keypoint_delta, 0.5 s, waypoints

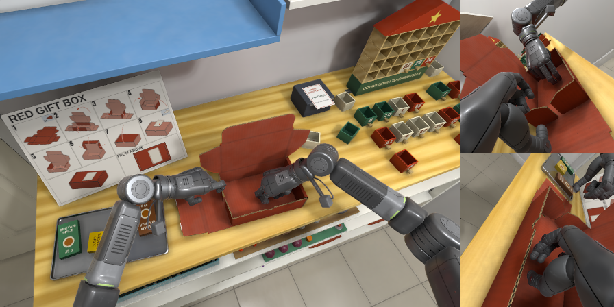R 141 778 365, -3 99 11, -98 -1 -21, 18, tips 15 32 123, 23 63 124, 6 67 125, -10 41 64, -21 39 58. L -44 711 337, 36 92 17, -87 39 -29, 30, tips 16 -16 107, 16 -78 107, 6 -44 74, -10 -40 66, -22 -39 59. Base. Camera 795, 1 83 56, 100 -2 0

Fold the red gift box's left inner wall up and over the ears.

R502514500509501500498502497t500496501i501503501m500500500r500500501l501500500 L460513490462503487459522486t501500500i500500500m500500500r500499499l501500499
